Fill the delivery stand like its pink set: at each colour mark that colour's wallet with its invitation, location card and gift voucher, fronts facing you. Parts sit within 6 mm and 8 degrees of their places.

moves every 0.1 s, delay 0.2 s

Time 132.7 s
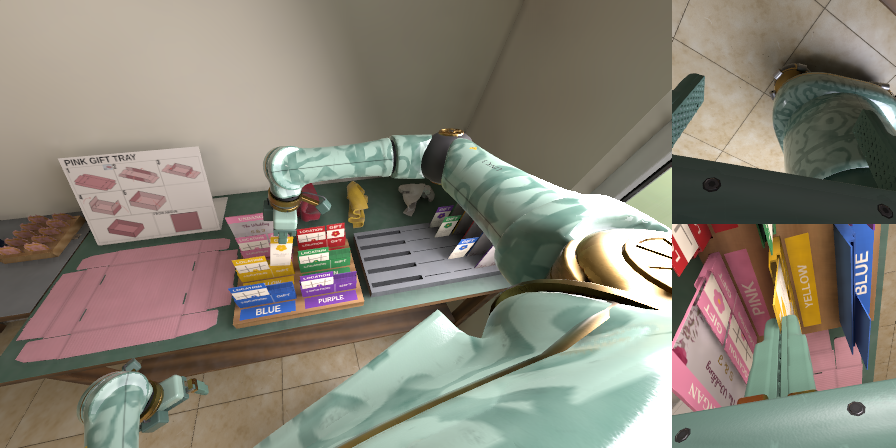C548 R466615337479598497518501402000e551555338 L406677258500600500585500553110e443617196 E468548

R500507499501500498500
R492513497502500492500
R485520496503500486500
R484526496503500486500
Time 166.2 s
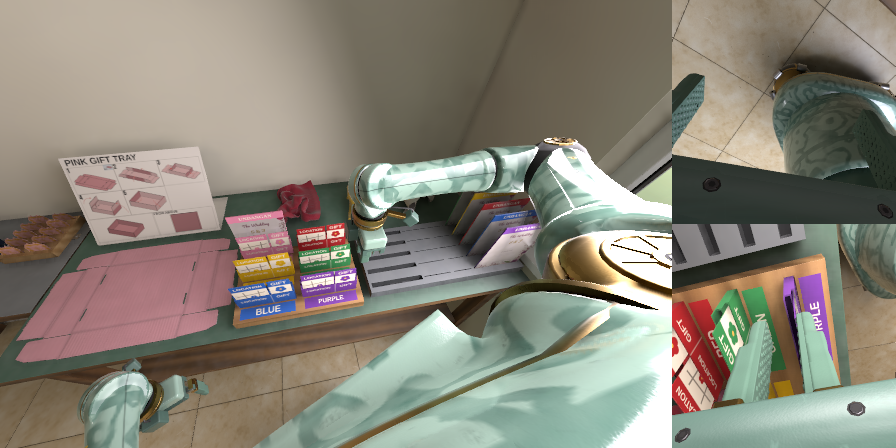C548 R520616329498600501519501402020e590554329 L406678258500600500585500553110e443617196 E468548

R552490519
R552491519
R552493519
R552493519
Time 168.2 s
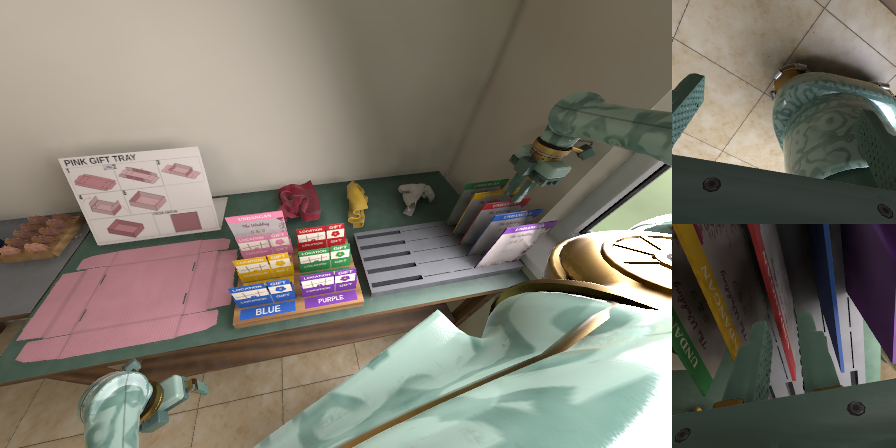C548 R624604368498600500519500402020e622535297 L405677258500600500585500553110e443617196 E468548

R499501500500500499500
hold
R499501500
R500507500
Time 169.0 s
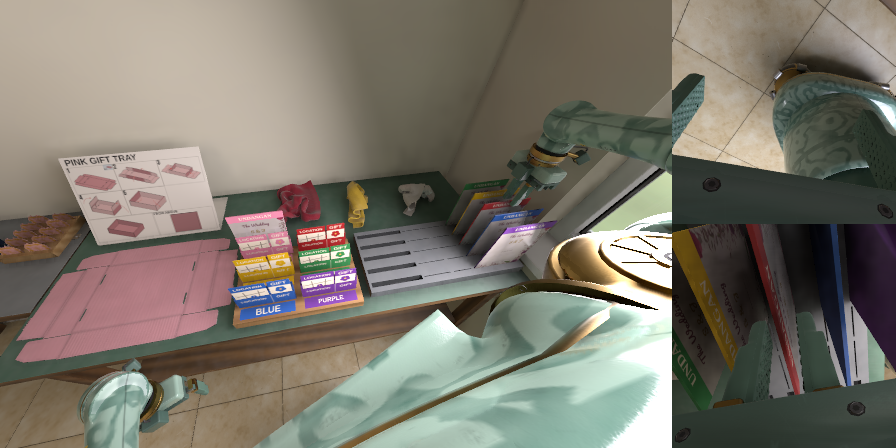C548 R625609369500600500519500402020e622536298 L405677258500600500585500553110e443617196 E468548

R500508500
R500504499
hold
hold
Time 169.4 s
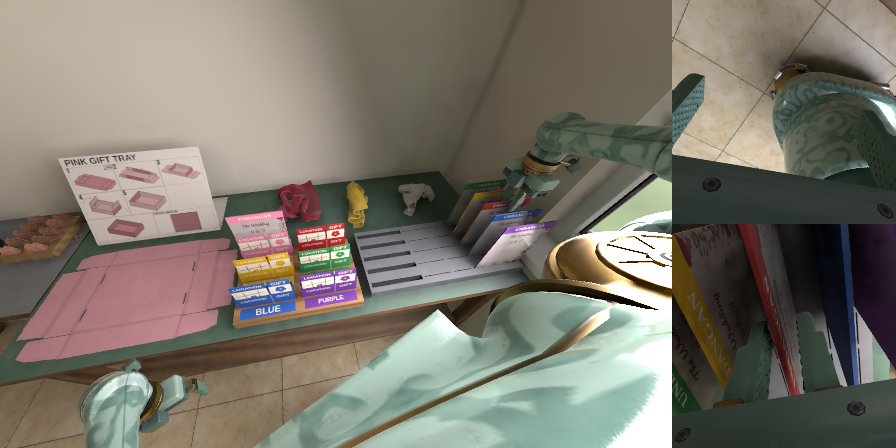C548 R625614369500600500519500402020e621537300 L405677258500600500585500553110e443617196 E468548

R500500500500500500480
hold
hold
hold
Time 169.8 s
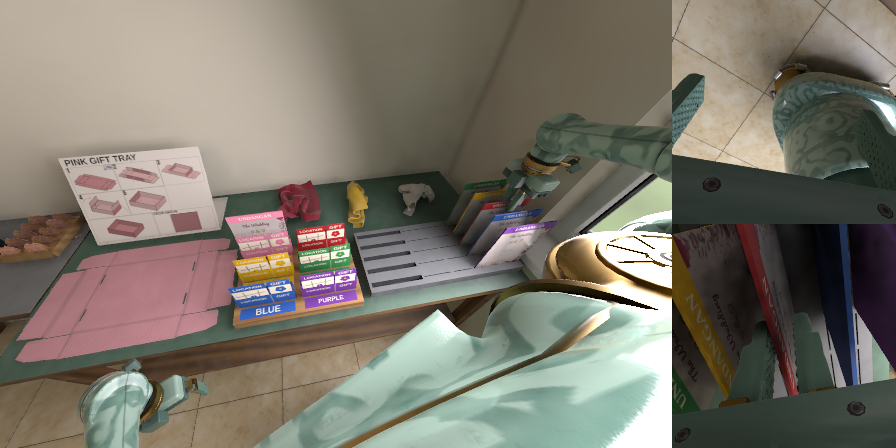C548 R625614369500600500519500402015e621537300 L405677258500600500585500553110e443617196 E468548

R499498500
R499487500
R499474499e505500492
R494463499e505499489
R486457499e504496491
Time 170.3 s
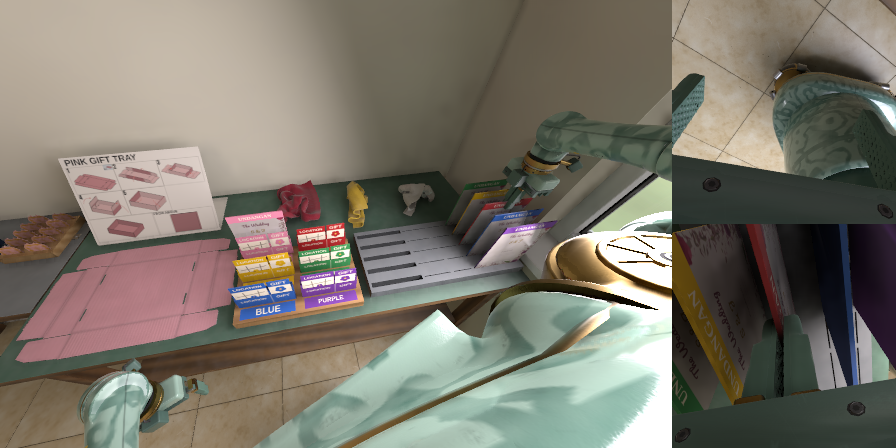C548 R625612369500600500519500402003e621536299 L405677258500600500585500553110e443617196 E468548

R472461498e502495495
R459467498e500495498
R451475498
R448480498
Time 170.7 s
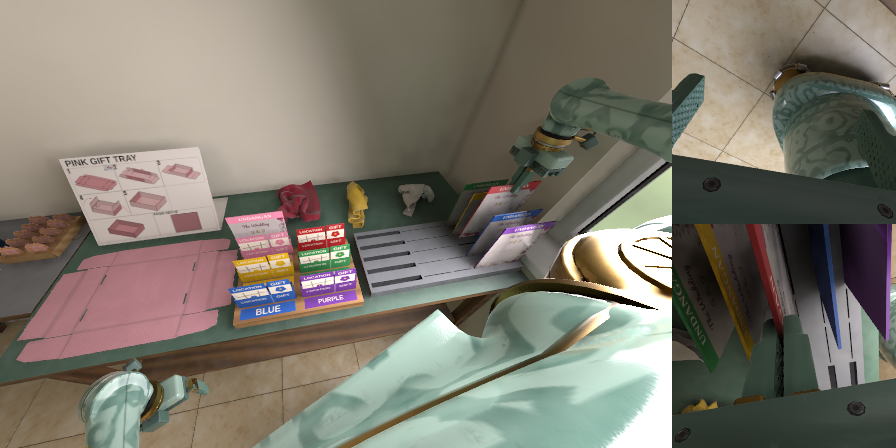C548 R621598369500600501519501402003e623536296 L405678258500600500585500553110e443617196 E468548

R445484498
R444487497
R444489497
R445490498
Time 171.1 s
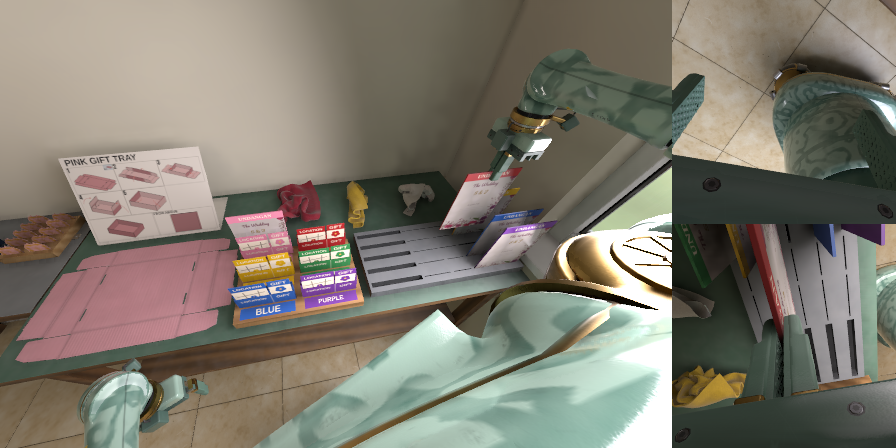C548 R598586368500600501519501402003e621534299 L405677258500600500585500553110e443617196 E468548

R444492498
R444493498
R444493497500500500500
R445493497500500499500
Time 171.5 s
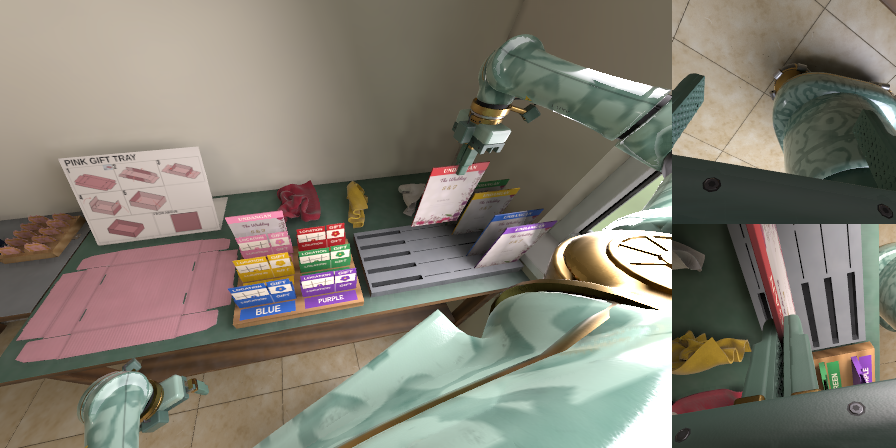C548 R574582367500600500519500402003e616537308 L405677258500600500585500553110e443617196 E468548

R445494498500500499500e470504530
R445494498500500498500e467501529
R445493498501500498500e462501529
R445495497501500498500e459500527
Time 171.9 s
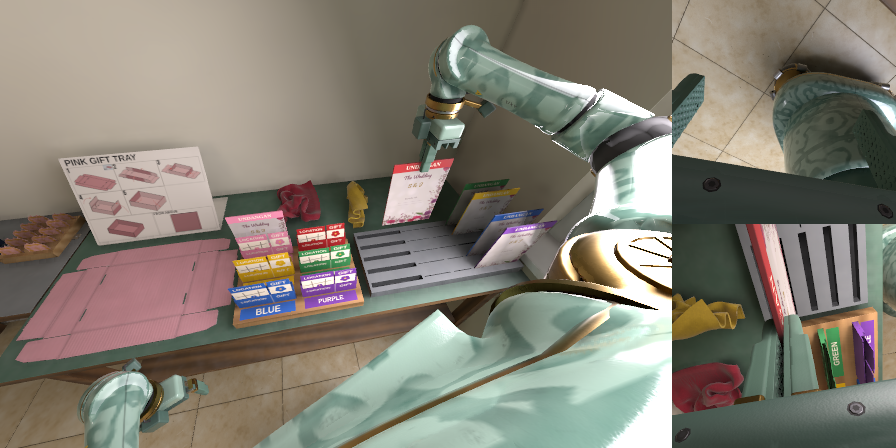C548 R551579365501600500519500402003e605541320 L405677258500600500585500553110e443617196 E468548

R445495498501500498500
R445495498500500498500
R445495497500500498500
R446495497501500498500
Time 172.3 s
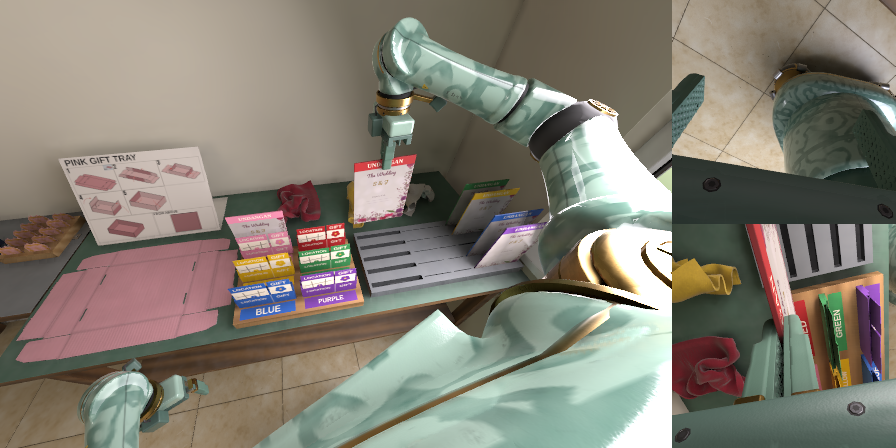C548 R530577365505600501519501402003e587541332 L406678258500600500585500553110e443617196 E468548

R445495497
R446495498501500499500
R451497498501500499500
R458499498
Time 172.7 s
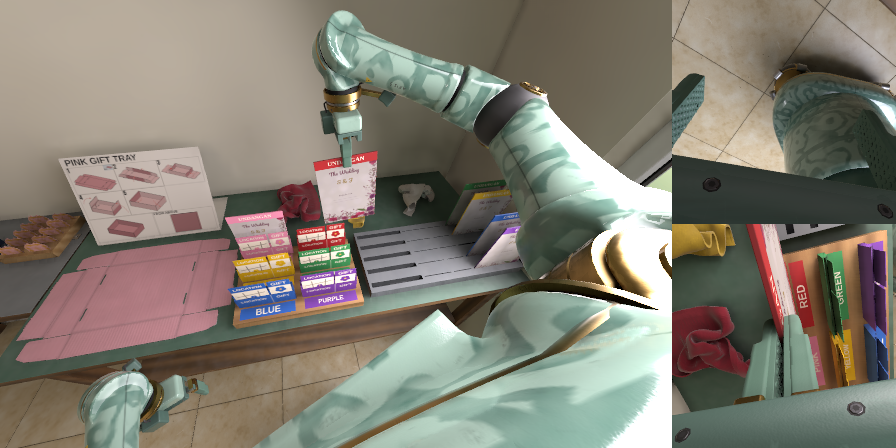C548 R504574364508600502519500402003e566537339 L405678258500600500585500553110e443617196 E468548

R472502499e472504500
R485504499
R494504500
R499502500
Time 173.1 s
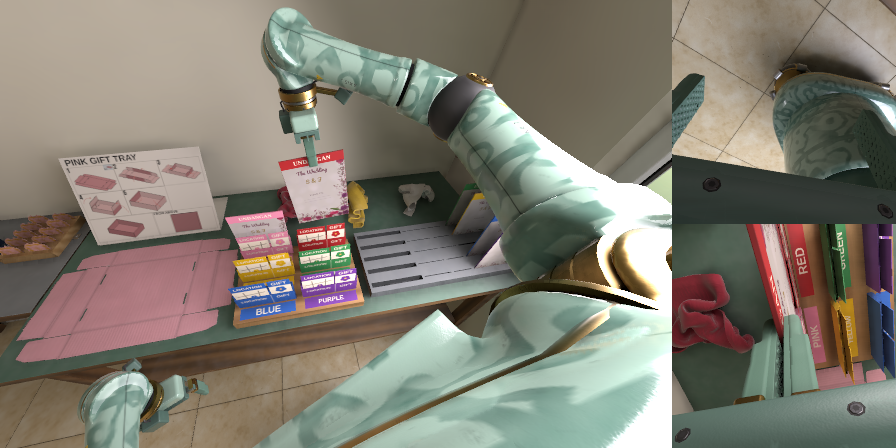C548 R487574363510599502519501402003e549536340 L406678258500600500585500553110e443617196 E468548

hold
hold
hold
hold
hold
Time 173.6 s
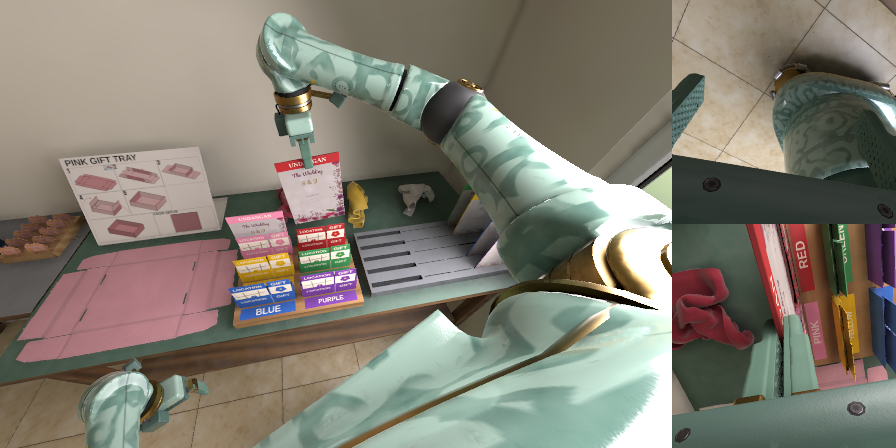C548 R485575363509600502519501402003e547537340 L405678258500600500585500553110e443617196 E468548

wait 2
R501507500
R501513500
R500517500
R500517499
R500518497
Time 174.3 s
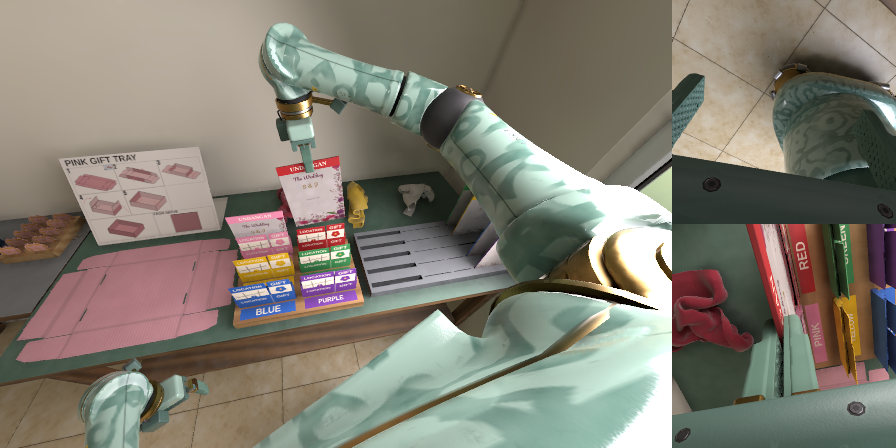C548 R485578363509600502519501402003e548539340 L405678258500600500585500553110e443617196 E468548

R501517496
R501515497
R500511499
R500510501
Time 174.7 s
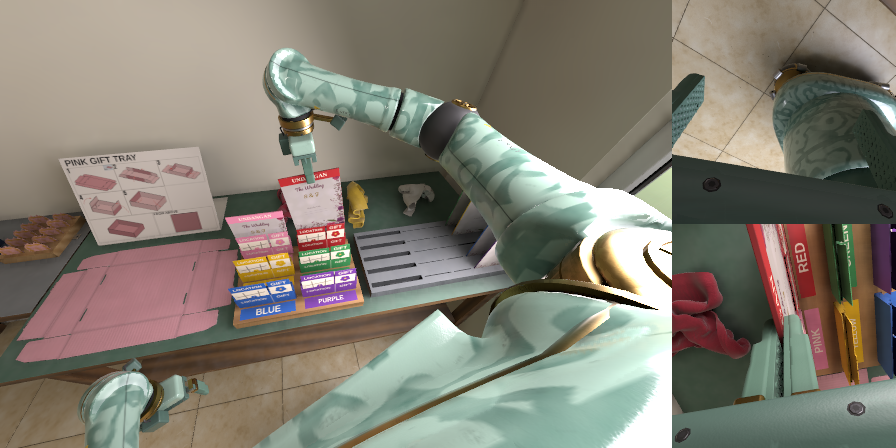C548 R485586362509600502519501402003e548544340 L405678258500600500585500553110e443617196 E468548

R499509502
R499509502
R499508501
R497508499
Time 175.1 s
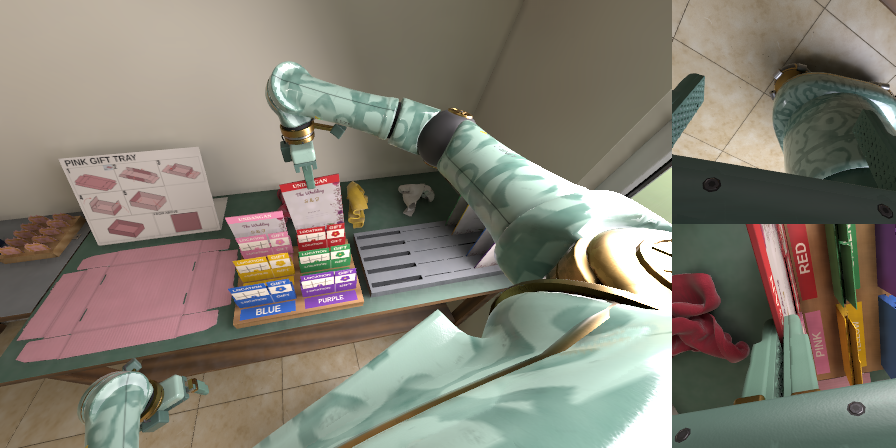C548 R485590363509600502519500402003e548547340 L405678258500600500585500553110e443617196 E468548

R495508498
R496508498
R500510499500500501500
R506517500499500504500
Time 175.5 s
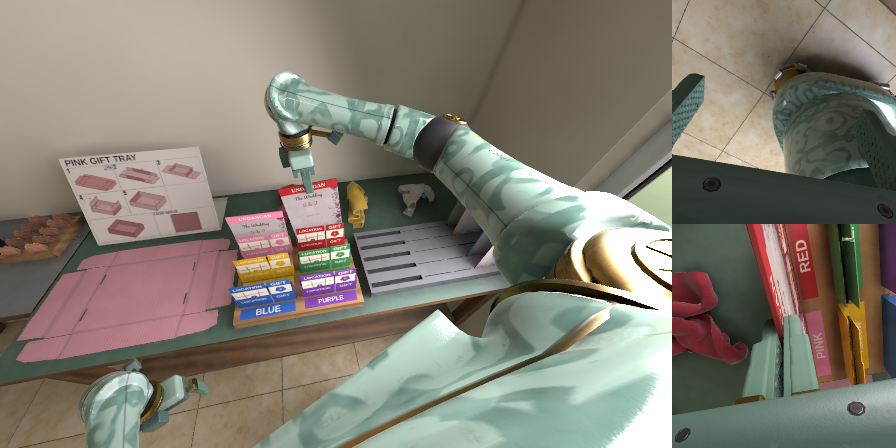C548 R484593362509600502519501402003e547549339 L405678258500600500585500553110e443617196 E468548

R512525501499500507500e521524497
R514531502499500507500e523529494
R512533501499500505500
R506529500499500503500
